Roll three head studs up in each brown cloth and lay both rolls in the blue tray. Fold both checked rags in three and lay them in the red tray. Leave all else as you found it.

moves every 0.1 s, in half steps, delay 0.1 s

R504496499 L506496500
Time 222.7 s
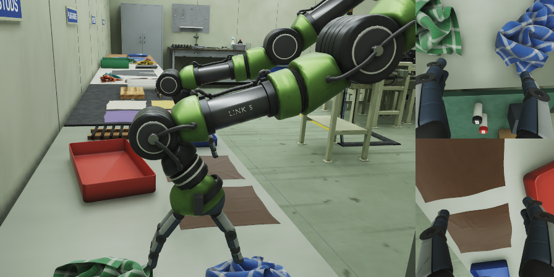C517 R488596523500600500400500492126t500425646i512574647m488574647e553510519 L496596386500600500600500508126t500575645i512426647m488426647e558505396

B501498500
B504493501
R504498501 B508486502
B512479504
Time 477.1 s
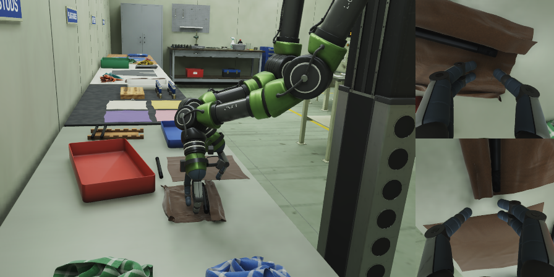C517 R503619533499600500400499493045t500468645i512531646m488530646e561531558 L493620481500600500525500403030t500524646i512477647m488477647e559525466

R504506487 L502508501
R504504487
R502500486 L500502500
R502500486 L503502499
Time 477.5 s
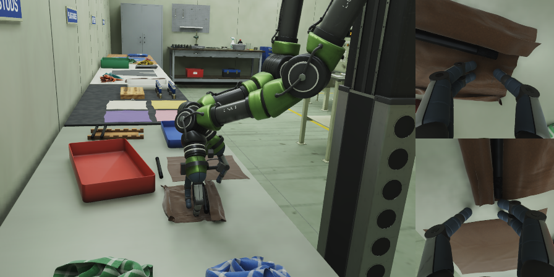C517 R503620531499600500400499493045t500468645i512531646m488530646e561531558 L493621481500600500525500403030t500524646i512477647m488477647e558524466

R502498486
R502500486
R504500489
R504500489
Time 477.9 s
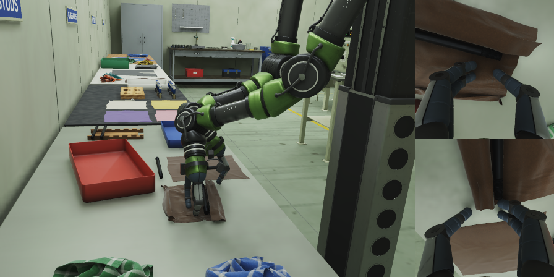C517 R503620529499600500400499493045t500468645i512531646m488530646e560531557 L493621481500600500525500403029t500524645i512477647m488477647e558524466

R503498491
R503498491 Li500499500
hold
Lt500501500
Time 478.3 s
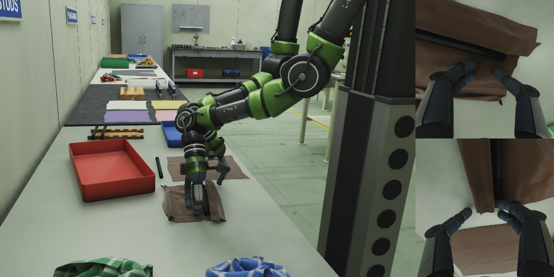C517 R504620527499600500400499493045t500468645i512531646m488530646e560531557 L493621481500600500525500403030t500524645i512477647m488477647e558524466

hold
Ri500500501
hold
hold
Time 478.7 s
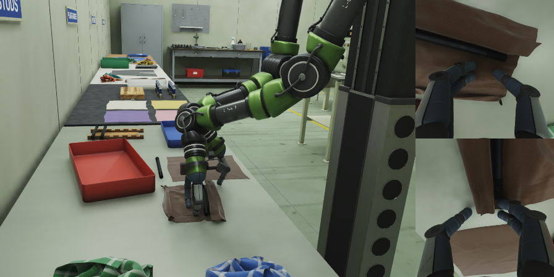C517 R504620527499600500400499493045t500468645i512531647m488530646e559531557 L493621481500600500525500403030t500524645i512477646m488477647e558524466

hold
R501492503t500502500i500497499m500499500 L503494499t500506500i500494500m500494500
R501484504499498504500t500508498i500493498m500494499 L503486499502500501500t500507500i500493500m500493500
R503476505499498508500t500514497i500488497m500489498 L503474499504498501500t500506500
R503470503498498512500t500516496i500487497m500487497 L503464497506496502500t500501500i500499500m500498500
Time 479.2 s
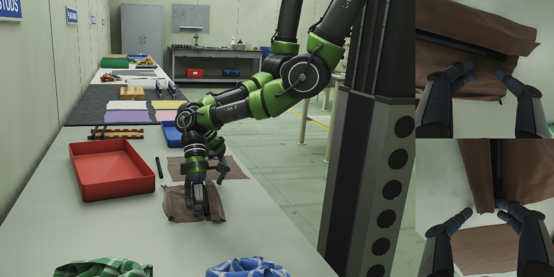C517 R504620527499600500400499493040t500471645i512528646m488529646e560531557 L493620481500600500525500403038t500528645i512473647m488473647e558525466

R504468499498500514500t500495502i500504501m500503501 L508462494506494502500
R506472494498500512500t500490503i500508502 L513466492504490499500m500501500
R506476481498500512500 L516472489504486499500t500499500
R508480469499500510500 L519478487506482500500
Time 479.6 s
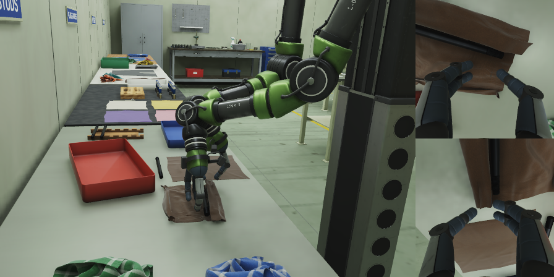C517 R504615528493600499401493492032t500475645i512524646m488525646e565531560 L493615480499600503527503404041t500530645i512472646m488471647e563526464

R506486468499500508500 L521482488506476502500
R507492473500500506500 L523484489506470502500
R506502483 L523486489507464504500
R505510491 L523488489507460504500
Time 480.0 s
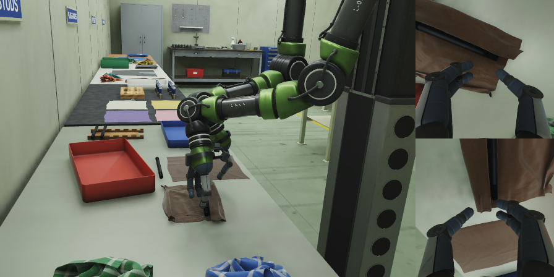C517 R504613523488599499401488492039t500471646i512528646m488528647e567531561 L496612478498600506538506408040t500529645i512472646m488472647e567528461

R503516497499500502500 L525490489507456504500
R503518499 L522490490507454504500
L522494490505452504500
R500508500 L522494490504452506500
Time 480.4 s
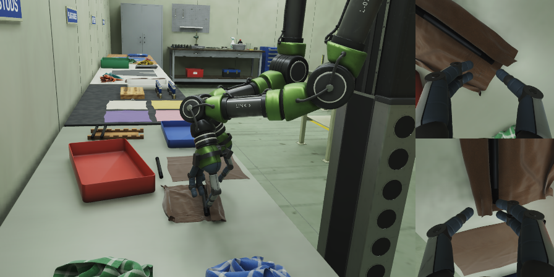C517 R505615522487599499401487492039t500471646i512528646m488528647e567531561 L499610477494599508558510419040t500529645i512472646m488472647e571529459

L521496492505454504500
L521498492505456504500
L518500496505458504500
L518504496503458503500
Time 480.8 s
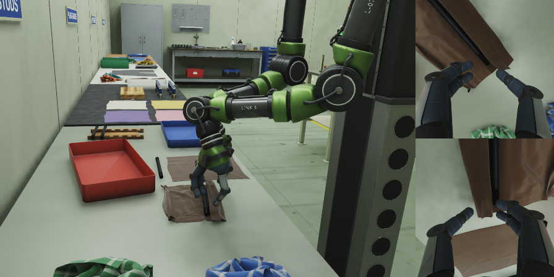C517 R505616522487599499401487492039t500471646i512528646m488528647e567531560 L502610475489599509578514439040t500529645i512472646m488472647e575530456

L518504497503456503500
L518504497503454503500
L520504498501452503500
L520504498502450501500
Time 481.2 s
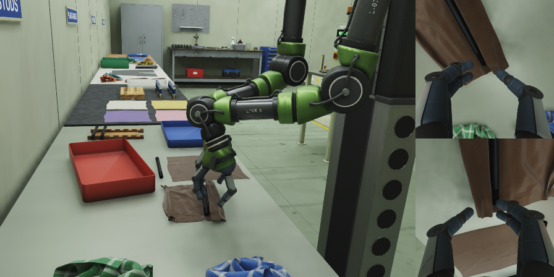C517 R505616522487599499401487492039t500471646i512528646m488528647e567531560 L505610475485599508588517456040t500529645i512472646m488472647e577530455

L521504499500450500500
L523504499501450498500
L523504499499452496500
L523504499499456496500
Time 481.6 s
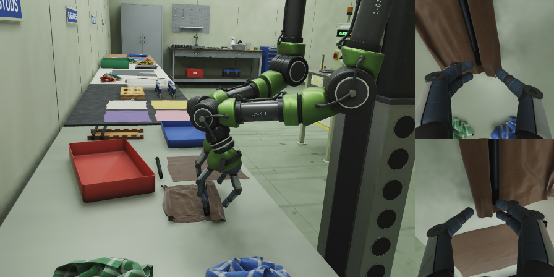C517 R505616522487599499401487492039t500471646i512528646m488528647e567531560 L507611475483599504597517481040t500529645i512472646m488472647e580530454

L519502500499462496500
L517500499499470496500
L513500500499480497500
L508504501501488498500
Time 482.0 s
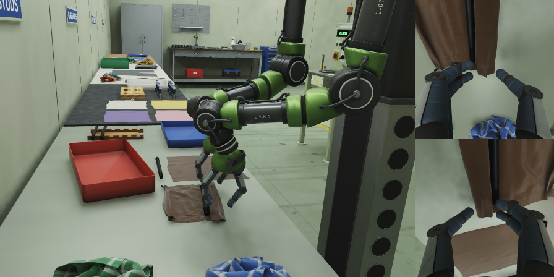C517 R505616522487599499401487492039t500471646i512528646m488528647e567531560 L511612474486599500599514504040t500529645i512472646m488472647e582531454

L504512499500494500500
L503518499
L502520501
L502518501
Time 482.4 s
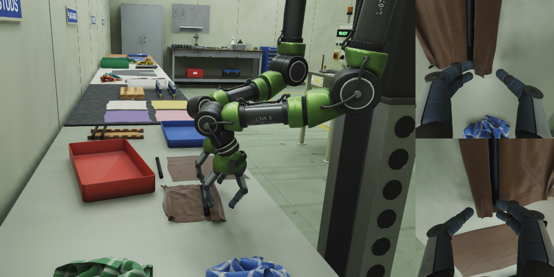C517 R505616522487599499401487492039t500471646i512528646m488528647e567531560 L511614474486599499599514508040t500529645i512472646m488472647e582531454

L502512501
hold
hold
hold
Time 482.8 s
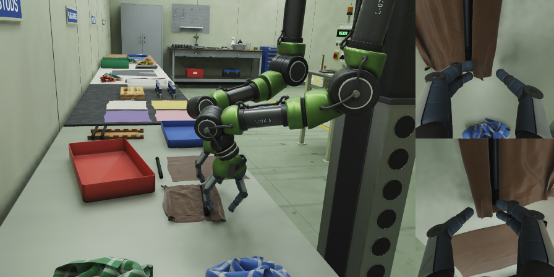C517 R505616522487599499401487492039t500471646i512528646m488528647e567531560 L511616474486599499599514508040t500529645i512472646m488472647e581530454

hold
R499500502 L496500499
R495500503 L492502499
R489500503 L485502499
R482500503 L480504498
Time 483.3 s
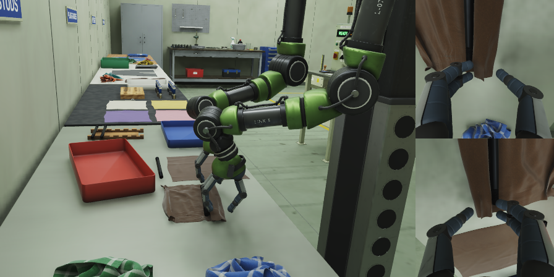C517 R504616522487599499401487492039t500471646i512528646m488528647e567531560 L511616474486599499599514508040t500529645i512472646m488472647e581530454

R480500502 L478504497500502500500
R479500501 L476502496
R479500499 L474500496
R477500499 L476500496
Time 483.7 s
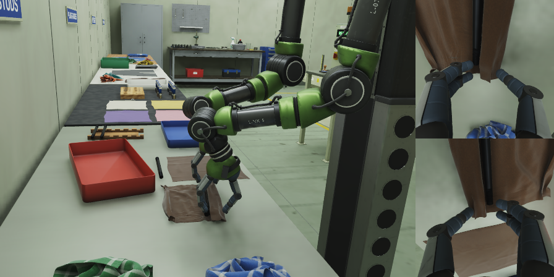C517 R500616523487599499401487492039t500471646i512528646m488528647e564531559 L506617474486599499599514507040t500529645i512472646m488472647e576530455

R477498499 L474500496
R477498499 L473500498
R477498499 L474500496
R478500497 L473500498
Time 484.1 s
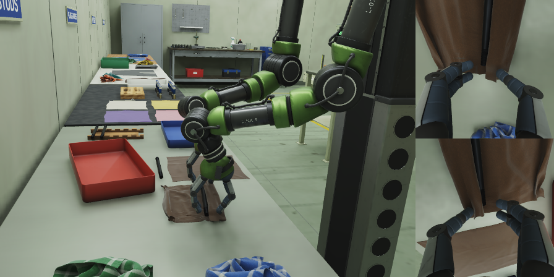C517 R497616522487599499401487492040t500471646i512528646m488528647e561531558 L503617473486599499599514507040t500529645i512472646m488472647e573529456

R478498497 L474498496
R480498498 L474498496
R479498499 L474498496
R479500499 L476500496
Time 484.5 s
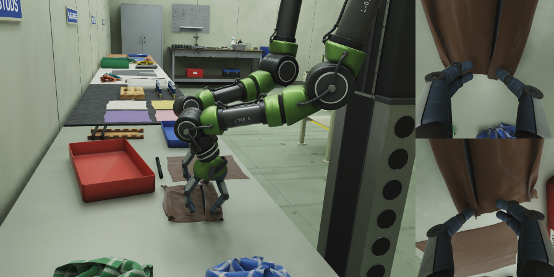C517 R493616522487599499401487492040t500471646i512528646m488528647e558530556 L498617473486599499599514507040t500529645i512472646m488472647e568528456

R482500498 L478500495
R485500499 L482498496
R490498499
hold
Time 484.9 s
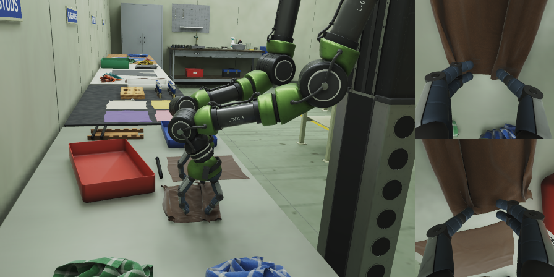C517 R490616522487599499401487492040t500471646i512528646m488528647e555530555 L494617472486599499599514507040t500529645i512472646m488472647e564527457

hold
hold
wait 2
R500500500501500503500 L498502499
R496502499 L494504498
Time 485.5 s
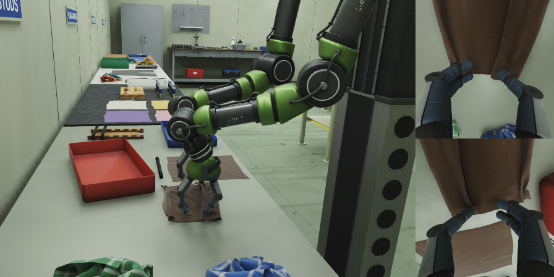C517 R490616522487599499401487492040t500471646i512528646m488528647e554530555 L494617472486599499599514507040t500529645i512472646m488472647e564527457

R491504497 L489506496
R485508495500502500500 L487508496
R482510496500502500500 L482510496
R480512496 L480510498
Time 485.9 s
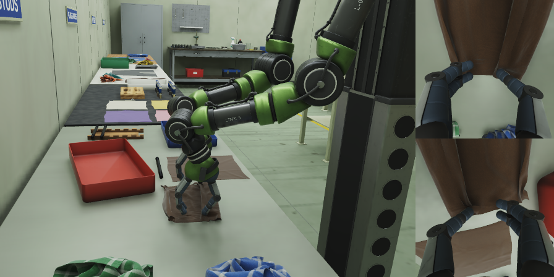C517 R488617521486599499401486492039t500472645i512528646m488528647e552530554 L493618471486599499599514507040t500529645i512472646m488472647e561526457

R480510498 L478508497
R480508498 L480504498
R480506498 L478502497
R480504498 L478500497
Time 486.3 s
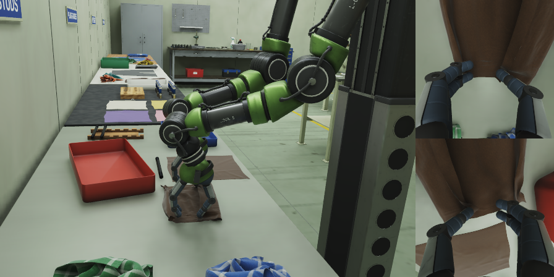C517 R485619521486599499401486493039t500471646i512528646m488528647e548529552 L489619471486599499599514507040t500529645i512472646m488472647e556525458

R480502498 L478500497
R478500497 L478498497
R480500498 L482500496
R486500498 L484498497
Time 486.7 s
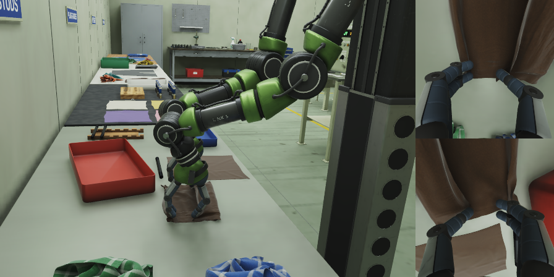C517 R481619520486599499401486493040t500471646i512528646m488528647e545528551 L485620471486599499599514507040t500529645i512472646m488472647e551523458

R492500499 L492500497
hold
R500498500 L500498500
hold
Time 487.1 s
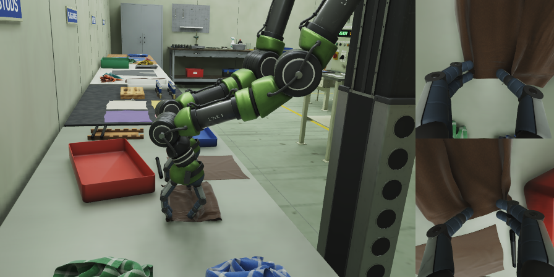C517 R479619520486599499401486493040t500471646i512528646m488528647e543528550 L483620470486599499599514507040t500529645i512472646m488472647e550522458

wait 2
R502492501t500501500 L502490501500498500500t500497500i500503500m500503500
R502484501500502500500t500506498i500497499m500496499 L502480501500496500500t500492498i500506499m500506499
R502472501500504500500t500503500i500498500m500498500 L502470501500492500500t500484495i500512497m500512497
R503466499500508500500t500506498i500495499m500495499 L502466501500488500500t500482494i500514496m500515496
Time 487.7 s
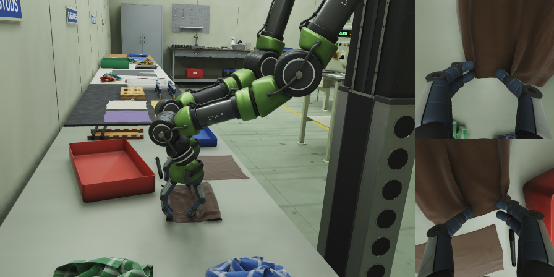C517 R479619520486599499401486493038t500472645i512527646m488527646e544528551 L483619470486599499599514508035t500526645i512474646m488474646e550522458

R503468499500510500500t500499501i500499501m500500501 L503470499501482503500t500505502i500497501m500497501
R502474501499514502500 L501478498501478503500t500512504
R500482500499520502500 L499484497501472503500
R502488501500524500500 L496486499501466503500
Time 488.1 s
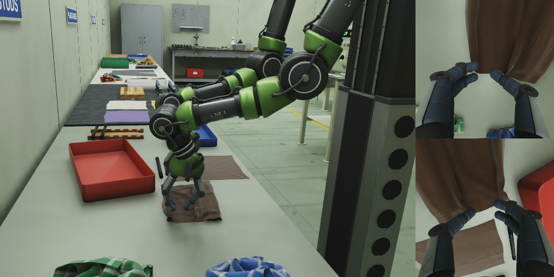C517 R479614520486599500401486498034t500474645i512525647m488525647e546528551 L483614470486599498598514516026t500521644i512478646m488479646e554524457

R500490500500530500500 L496488499501460503500
R500492500498534499500 L496490499502456501500
R500492500498538499500 L496490499504452499500
R500492500498540499500 L496490499504450499500
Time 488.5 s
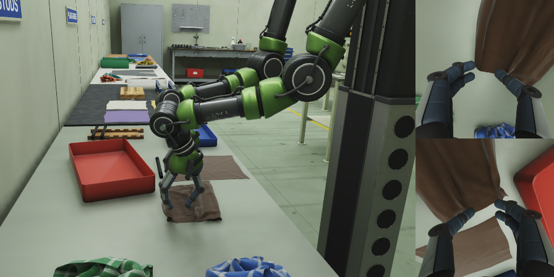C517 R479612520486599502402486512035t500473646i512525647m488526647e547529552 L482612470485599496592515535034t500526645i512475646m488475646e555524456

R500492500499544497500 L498490499505448497500
R501492498497544497500 L500492500504448495500
R501494498497546495500 L503494499504448493500
R499494497497546495500 L503496499504448493500
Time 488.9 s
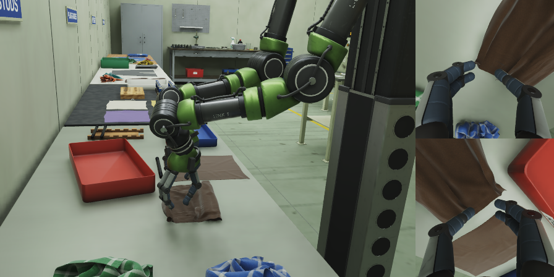C517 R479611520488599504408487537035t500473646i512525647m488526647e548529553 L482611470489599494578513562034t500526645i512475646m488475646e556525455

R499494497497546495500 L506498500504450493500
R499494497497544495500 L507500498504452493500
R499494497496542494500 L509502499505454491500
R497496497496540494500 L509504497503456492500
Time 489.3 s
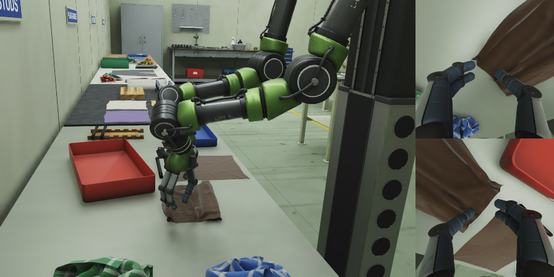C517 R479610520492600505419490558035t500473646i512525647m488526647e548529554 L482611470494600494559508581034t500526645i512475646m488475646e557525454

R495498496496538494500 L509506499503456492500
R491500495497538495500 L506506500502456494500
R489502494497538497500 L500506500503456497500
R487504494497538497500 L498508499503456497500
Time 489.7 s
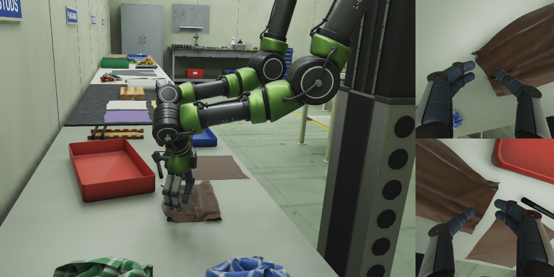C517 R478610519496600505433494574035t500473646i512525647m488526647e547529554 L484612469500600495538505592034t500526645i512475646m488475646e558526453

R487508496496538499500 L494508498504456499500
R485510495496538499500 L492510497504454499500
R483512494496538499500 L490508499504454501500
R481514494496540499500 L486508498504454501500
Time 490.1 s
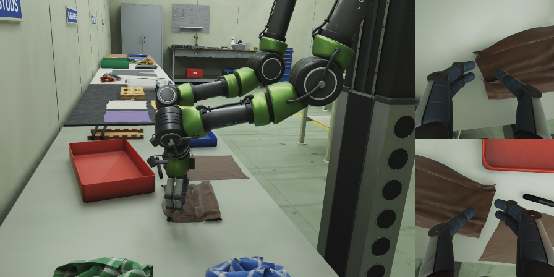C517 R476612519498600504447496585035t500473646i512525647m488526647e547529554 L482613469502600497518503598034t500526645i512475646m488475646e559526452

R478514495496540499500 L484508497503452503500
R478516497496540501500 L483508494503454503500
R479514499496534501500 L485508495503460505500
R485512499496528501500 L487506494503468505500
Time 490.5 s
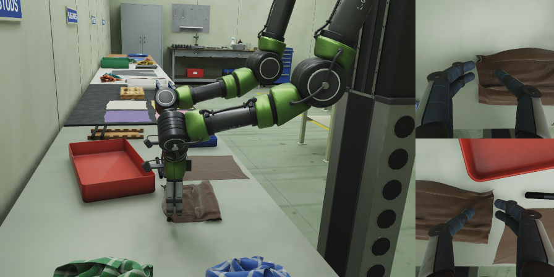C517 R472614518500600502467498594035t500473646i512525647m488526647e545528554 L480615469502600499493501600034t500526645i512475646m488475646e561526452

R490506499
hold
R500500500
L502498501500498500500
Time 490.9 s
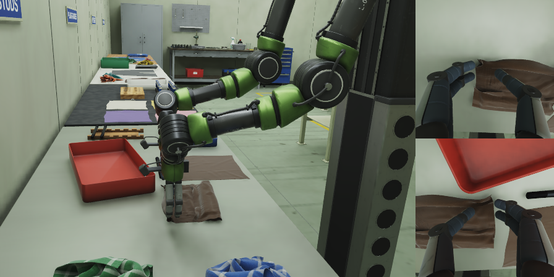C517 R470616517500600500478500598035t500473646i512525647m488526647e544528554 L478616468500600500479500598034t500526645i512475646m488475646e562527452

R502500501
hold
hold
R502508501 L502508501
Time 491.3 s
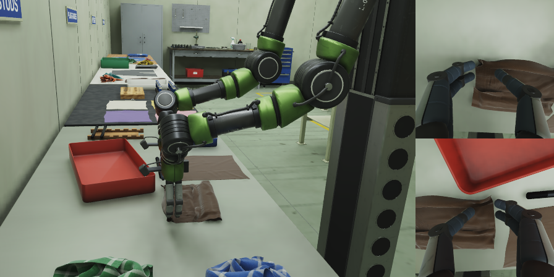C517 R470616517500600500478500598035t500473646i512525647m488526647e544528554 L478616468500600500478500598034t500526645i512475646m488475646e562527452

R502516501 L502518501
R503524499 L500526500
R503524499 L500526500
R503518499 L500518500
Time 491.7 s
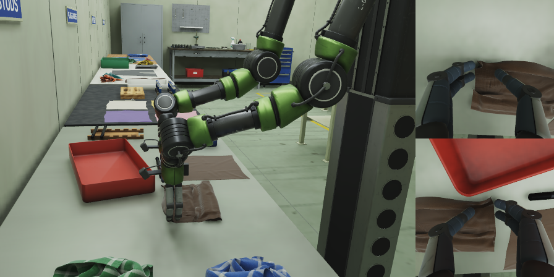C517 R470619517500600500478500598035t500473646i512525647m488526647e543528554 L478619468500600500478500598034t500526645i512475646m488475646e560526452

L502510501
hold
R502500501
hold
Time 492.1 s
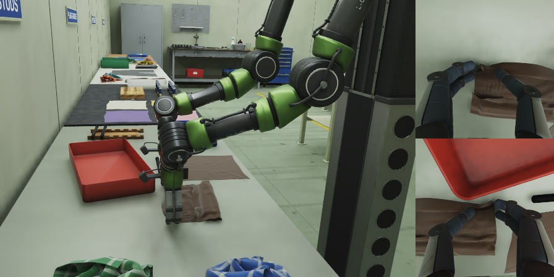C517 R470620517500600500478500598035t500473646i512525647m488526647e542528554 L478620468500600500478500598034t500526645i512475646m488475646e559526452

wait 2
R502500501 L502500501
R502502501 L502502501
L502504501
L502506501
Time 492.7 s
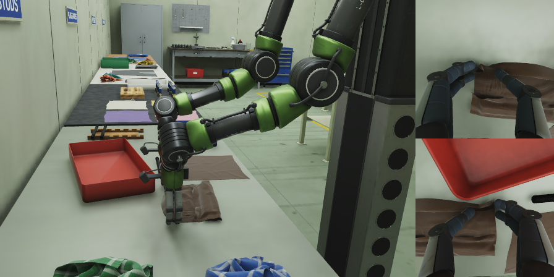C517 R470620517500600500478500598035t500473646i512525647m488526647e542528554 L478621468500600500478500598034t500526645i512475646m488475646e559526452

R502502501 L501506498
L503506499
R503502499
L503504499
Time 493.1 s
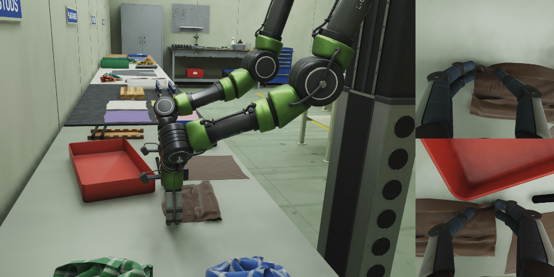C517 R470621518500600500478500598035t500473646i512525647m488526647e542528554 L478621468500600500478500598034t500526645i512475646m488475646e559526452

R501504498 Lt500501501
hold
R502502501
hold
Rt500499500m500499500
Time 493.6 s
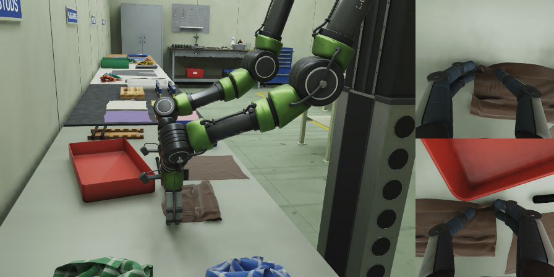C517 R470621517500600500478500598035t500474645i512525647m488526647e542528554 L478621468500600501478499598034t500526645i512475646m488475646e559526452

Rm500499499
Rt500504500i500495500m500495500 Lt500497500i500504500m500504500
R503502499i500494500m500494500 L501504503t500496500
R502502494t500505500i500494500 L501502504t500495500i500504500m500505500
R503502492t500505500i500494500m500494500 L500502506t500496500i500504500m500505500
R503502492i500494500m500494500 L500504506t500496500i500504500m500505500
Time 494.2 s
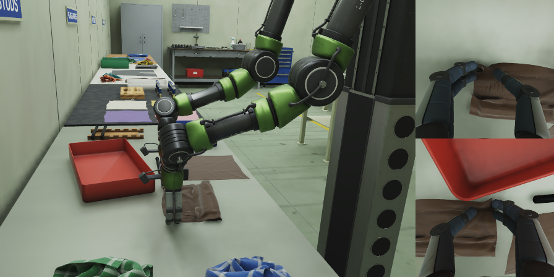C517 R470621517500600500478500598026t500477645i512520647m488521647e542528554 L478621469500600501478499598028t500523645i512478646m488478646e559526452

R504502493t500504500i500494500m500494500 L500504506t500496500i500504500m500505500
R504502493t500504501i500494500m500494500 L502502507t500496500i500504500m500505500
R504504493t500504501i500494500m500494500 L502502507t500496500i500504500m500505500
R504504493t500505500i500494499m500494499 L501502509i500504500m500505500
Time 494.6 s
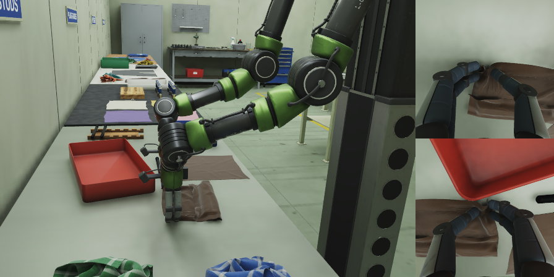C517 R470621516500600500478500598015t500482645i512514647m488514647e542528553 L478621470500600501478499598018t500519645i512483646m488484646e558526452

R504504495t500505500i500494500m500494500 L499504508t500496500i500504500m500505500
R504502495t500505500i500494500m500495500 L499504508t500497501i500504500m500505500
R504502495t500505500i500495500m500495500 L499502508t500497501i500504500m500505500
R504504495t500505500i500494500m500494500 L501502509t500497501i500504500m500505500
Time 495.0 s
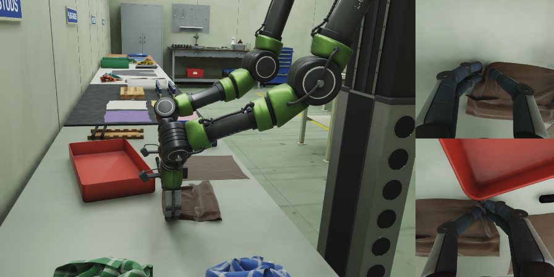C517 R470621515500600500478500598003t500487645i512507647m488508647e542528553 L477621471500600500478500598009t500514645i512487646m488490646e558525453

Rt500505500i500494500m500494500 Lt500496500i500505500m500505500
R503504499t500501499i500499499m500498499 L501504503t500496500i500505500m500505500
Rt500510496i500492496m500492496 Lt500496501i500505500m500505500
R502502501t500518491i500485492m500486492 Li500505500m500505500
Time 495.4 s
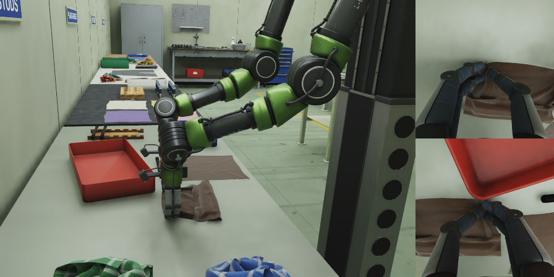C517 R471621514500600500478500598000t500490646i512503648m488504648e542528553 L477621472500600500478500598000t500510645i512492647m488495647e558525453

R502502501t500523488i500481490m500481490 L503504499t500501500i500506500
Lt500499499i500504499m500503499
Lt500489496i500508496m500509496
Lt500481491i500513493m500515492
Lt500475487i500517491m500519490
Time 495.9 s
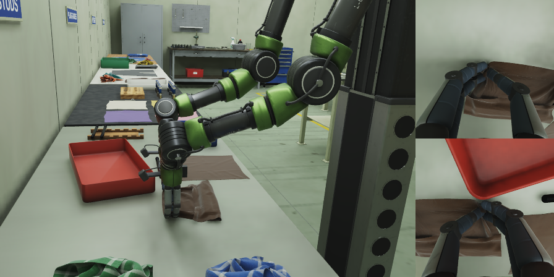C517 R471621514500600500478500598000t500492645i512502647m488503647e542528553 L477621472500600500478500598000t500509646i512496647m488497647e558525453

Li500517491
Lm500519490
hold
hold
hold
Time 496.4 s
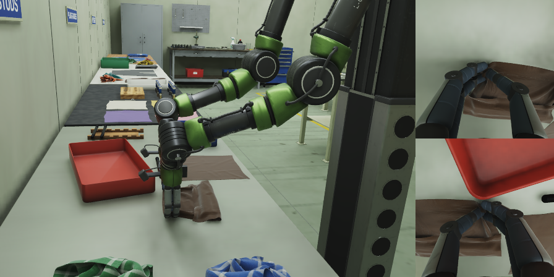C517 R471621514500600500478500598000t500492645i512502647m488503647e542528553 L477621472500600500478500598000t500509645i512496647m488497647e557525453

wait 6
R502494501 L504496499
R504486501 L506486500
R508472503502502501500 L509474499
R514460502 L513462500499500502500
R520452502 L519456500
